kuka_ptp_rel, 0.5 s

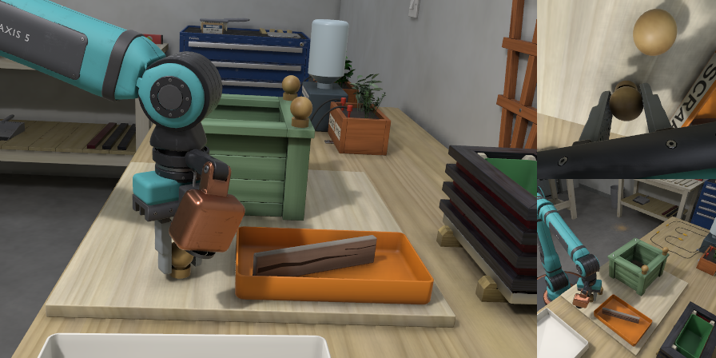R joints 14 -11 118 0 73 46, 517 -113 43, 0 0 -100, 87 50 0, 33. Camera 542 -795 396, 12 94 -33, 99 -10 6

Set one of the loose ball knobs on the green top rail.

PTP_REL {A1 -0.01, A2 -0.97, A3 -10.41, A4 -0.02, A5 11.36, A6 -18.31}
GRIP(23.8)
